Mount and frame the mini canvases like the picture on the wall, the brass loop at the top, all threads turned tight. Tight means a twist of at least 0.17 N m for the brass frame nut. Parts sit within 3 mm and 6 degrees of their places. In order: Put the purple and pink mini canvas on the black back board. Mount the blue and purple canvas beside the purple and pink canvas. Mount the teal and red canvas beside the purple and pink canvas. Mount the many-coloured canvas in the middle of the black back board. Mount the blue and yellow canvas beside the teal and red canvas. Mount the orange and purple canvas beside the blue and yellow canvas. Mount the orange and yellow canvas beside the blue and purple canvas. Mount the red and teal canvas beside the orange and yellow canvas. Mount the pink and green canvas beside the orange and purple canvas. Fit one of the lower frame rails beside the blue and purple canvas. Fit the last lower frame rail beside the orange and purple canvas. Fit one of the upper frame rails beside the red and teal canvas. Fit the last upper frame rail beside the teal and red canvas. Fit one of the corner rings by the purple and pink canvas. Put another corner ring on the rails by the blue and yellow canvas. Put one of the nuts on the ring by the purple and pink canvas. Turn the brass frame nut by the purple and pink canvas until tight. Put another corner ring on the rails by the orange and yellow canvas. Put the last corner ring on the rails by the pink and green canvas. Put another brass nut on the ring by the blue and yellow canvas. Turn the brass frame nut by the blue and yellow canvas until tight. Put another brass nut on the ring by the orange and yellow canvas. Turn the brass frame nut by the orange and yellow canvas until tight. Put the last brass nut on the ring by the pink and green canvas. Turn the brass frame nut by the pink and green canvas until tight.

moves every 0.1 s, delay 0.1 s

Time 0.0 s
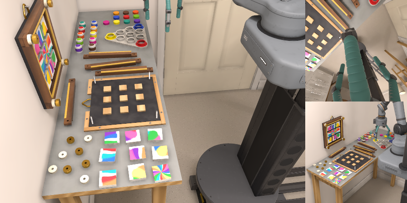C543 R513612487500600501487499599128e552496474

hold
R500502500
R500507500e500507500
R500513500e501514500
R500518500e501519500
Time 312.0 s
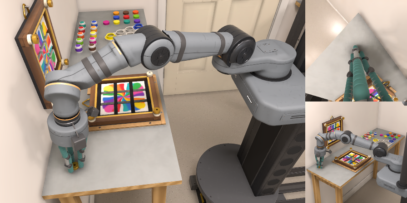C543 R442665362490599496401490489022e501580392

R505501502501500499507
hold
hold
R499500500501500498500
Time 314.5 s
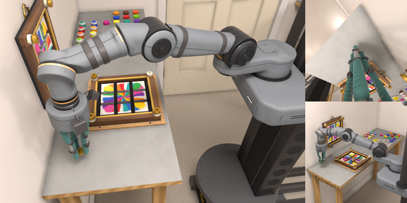C543 R447651370496600500401496485022e504568398

R525499549500495499500
R528500553500494498500
R529500554501494498500
R529501555501494498500
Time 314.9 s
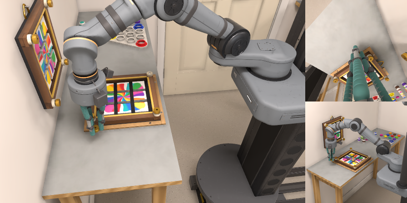C543 R460650394496600499403496475022e512553416

R529501555501493498500
R528501555501493498500
R528500555501494498500
R528500555501494499500
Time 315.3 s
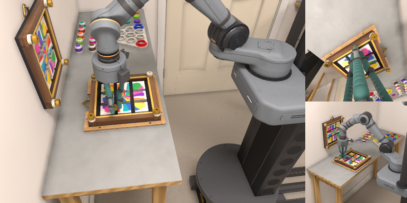C543 R470650415498600500406498467022e521544433

R527500555501493499500
R527500555501493499500
R527500554501494498500
R527500554501494499500
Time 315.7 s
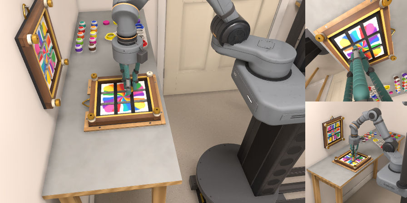C543 R483650439498600500410498457022e530538448

R527500555501494499500
R528500555501493499500
R523504546501494499500
R516511533501496499500
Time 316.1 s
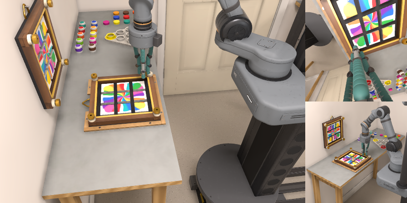C543 R495650463499600500414499448022e539536461

R509511518
R503505507
hold
R500500500500500500500
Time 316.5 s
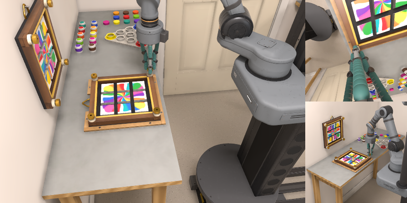C543 R499654470500600501416501446022e539537464

hold
hold
R499501499
R498503499
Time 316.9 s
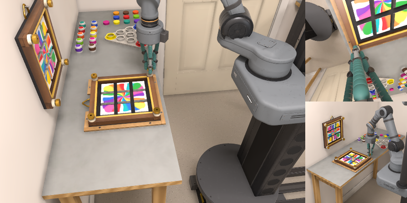C543 R498654470500600501416501446022e538537464

R498504500
R499504500
R500503500
R501503500
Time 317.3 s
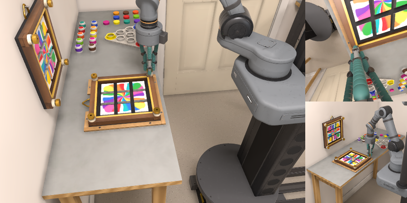C543 R498656470500600501416501446022e537538464

R500503500
hold
R500500500
hold
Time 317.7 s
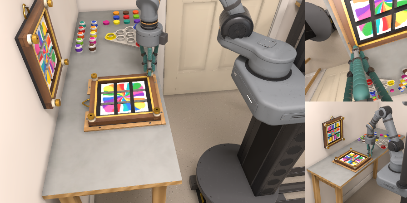C543 R498656470500600501416500446022e537538464

hold
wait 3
R500500500500508500500
R500500500500527500500
R500501500500543500500
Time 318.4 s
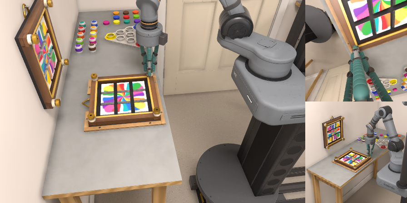C543 R498656470500600501404500471022e537538464

R500501500500549500500
R500502500500547500500
R500501500500534500500
R500501500500522500500
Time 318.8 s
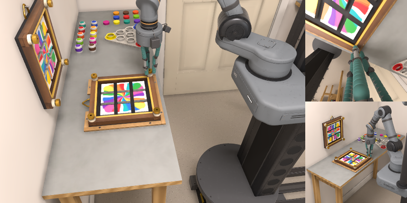C543 R498656470500600501403500526022e536537463

R500501500500518500500
R500501500500517500500
R500501500500516500500
R500501500500517500500
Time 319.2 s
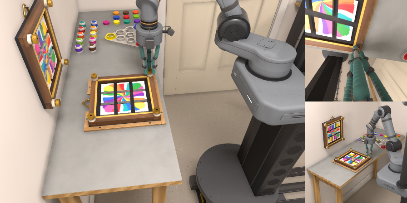C543 R498656470500600501414500550022e535537463

R500501500500527501500
R500501500500541501500
R500501500500548500500
R500501500500549500500
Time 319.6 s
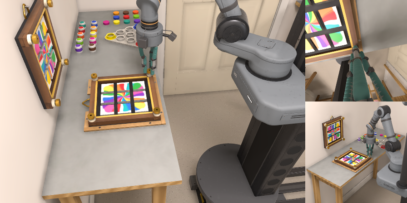C543 R498656470500600501453499588022e535537461

R499501500500550500500
R499501500500550500500
R499501500500550501500
R499501500500550501500
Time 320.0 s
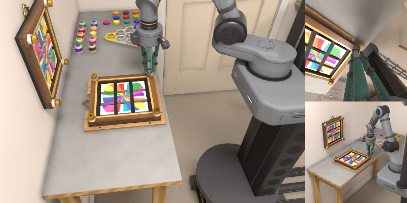C543 R498656470500600501527499596022e534536459

R499501500500543501500
R499501500500530501500
R499501500500521501500
R499501500500517501500
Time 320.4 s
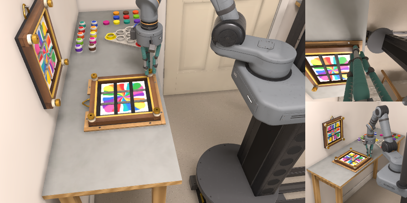C543 R498656470500600501572499569022e533536458

R499501500500516500500
R499501500500516500500
R499501500500520501500
R499501501500532501500
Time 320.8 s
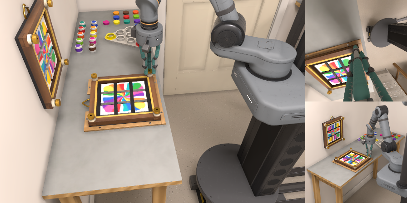C543 R498656470500600501587500550022e533536457

R499501501500543500500
R499501501500549500500
R499500501500550501500
R499501501500550501500
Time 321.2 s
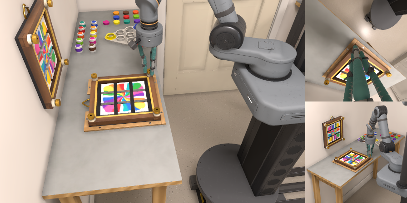C543 R498656469500600501598500482022e532536455

R499501501500550501500
R499501501500550501500
R499501501500550500500
R499501501500550500500
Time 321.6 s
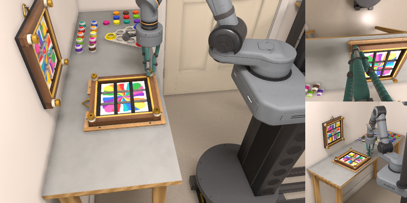C543 R498656469500600501559500419022e531536453

R499500501500549501500
R499500501500536500500
R499500501500517500500
hold
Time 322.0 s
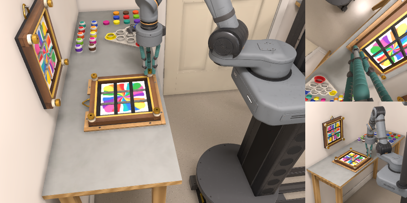C543 R498656470500600500511500401022e531537451

hold
R500500500500492501510
R500500500501481501509
R500500500501466500500
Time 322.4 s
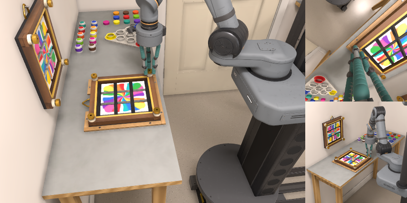C543 R498656470499600501523501403029e531537451

R500500500500452499500
R500500500500446499500
R500501500500445500500
R501500500500445500500
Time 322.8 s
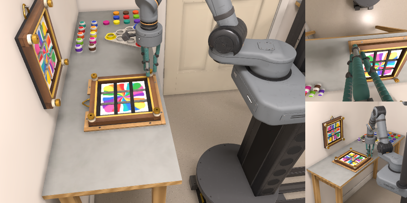C543 R498657470500600501585501447031e531536453

R500500500500445500500
R500500500500446500500
R500500500500446500500
R500500500500445499500
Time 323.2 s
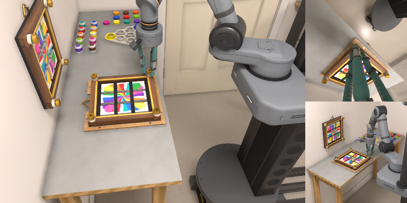C543 R498656470499600501596500526031e532536455

R501500500500445499500
R500500500500445500500
R500500500499445500500
R500500500500446499500
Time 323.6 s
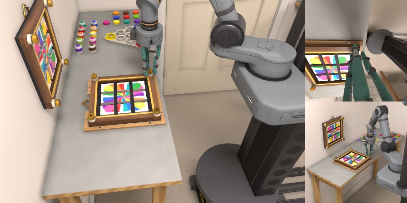C543 R498656470499600501545499590031e533536458

R500500500500446499500
R500500500500445500500
R500500500500445500500
R500500500500446500500
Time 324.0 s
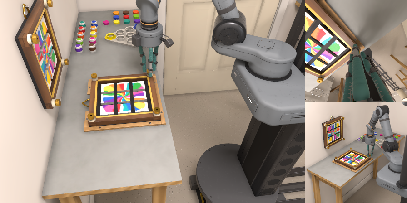C543 R498656470500600501464499593031e534536460

R500500500500446500500
R500500500500445500500
R500500500500445499500
R500500500500445499500
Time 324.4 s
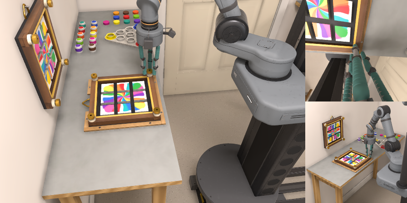C543 R498656470500600501407499536031e535537462

R500500500500445500500
R500500500500445500500
R500500500500450500482
R500501500500476500500
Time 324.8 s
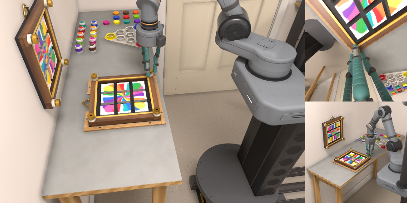C543 R498656469500600501409500458029e536537463

R500500500500507500500
R500500500500533500500
R500500500500551500500
R500500500500558500500
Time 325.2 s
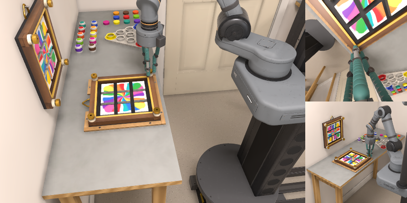C543 R498657470500600501400500496022e535537463

R500500500500558500500
R500500500500558501500
R500500500500558501500
R500500500499558500500
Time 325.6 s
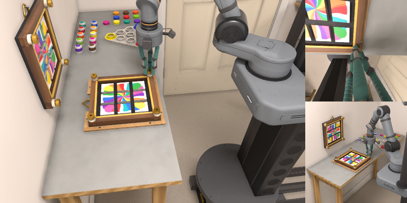C543 R498657470500600501434499575022e534536460

R500500500499559500500
R500500500500559501500e500499499
R500500500500558501500
R500500500499558501500
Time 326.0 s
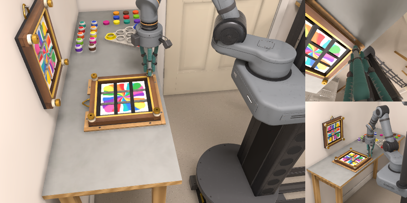C543 R498657470500600501516499599022e533536460

R500500500500558500500
R500500500500558500500
R500500500500558501500
R500500500500559501500
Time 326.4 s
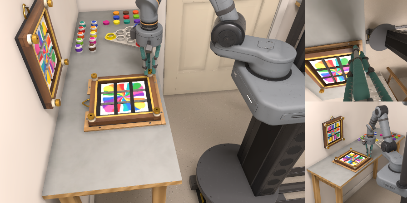C543 R498657470500600501587500550022e532536457

R500500499500559500500
R500500499500558500500
R500500499500558501500
R500500499500558501500
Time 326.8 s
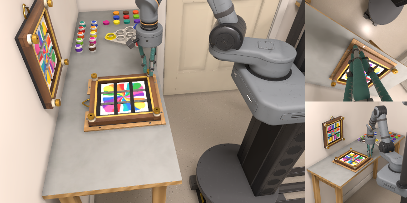C543 R498657470500600501593500464022e531536454

R500500499499558501500
R500500499499558501500
R499500499500558500500
R499500499500558500500
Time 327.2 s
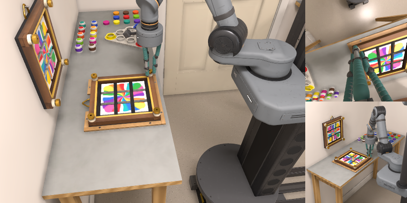C543 R498657470500600501532501405022e531537451

R499500499500554501500
R499500499500534501500
R499500499500512500500
hold
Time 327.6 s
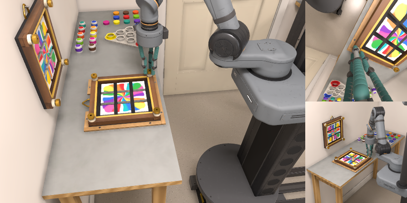C543 R498657470500600501480501402022e531537450

hold
R499500500500491500510
R500500500500481500509
R500500500500464500500
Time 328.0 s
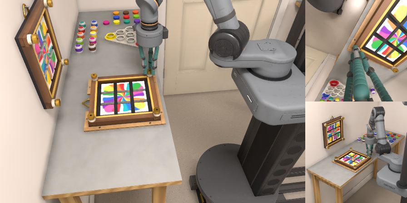C543 R498657470500600501493501400027e531537450

R500500500500449500500
R500500500500443500500
R500500500500442499500
R500500500500442499500
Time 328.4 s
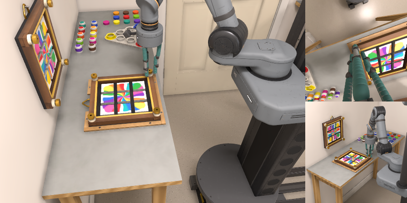C543 R498657470500600501568501427031e531536452

R500500500500442500500
R500500500500442500500e504499510
R500500500500442500500
R501500501499442500500
